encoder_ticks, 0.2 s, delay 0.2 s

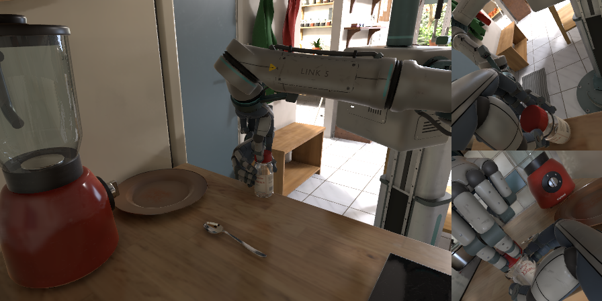R joints 89 50 67 121 -51 21 23, 479 80 60, -10 97 -22, 99 10 1, 36, tips 15 20 122, 21 71 123, 5 71 124, -13 70 120, -28 67 108. L joints 99 42 89 88 -13 -108 -45, 479 81 104, 0 0 -100, 61 79 0, 30, tips 16 -24 121, 25 -70 123, 6 -69 122, -8 -29 71, -16 -30 62. Torso joints 782. Camera 744 640 346, -29 -89 -36, -95 32 -3
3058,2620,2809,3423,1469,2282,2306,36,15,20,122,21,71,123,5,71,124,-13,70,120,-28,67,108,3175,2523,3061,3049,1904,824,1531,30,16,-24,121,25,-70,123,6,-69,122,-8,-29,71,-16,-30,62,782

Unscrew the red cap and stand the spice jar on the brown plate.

3051,2620,2812,3420,1462,2280,2310,21,16,60,106,21,53,119,5,52,117,-12,65,119,-28,67,108,3194,2615,3045,3163,1762,1039,1671,15,20,-61,104,21,-48,117,5,-49,114,-8,-28,66,-16,-30,58,784
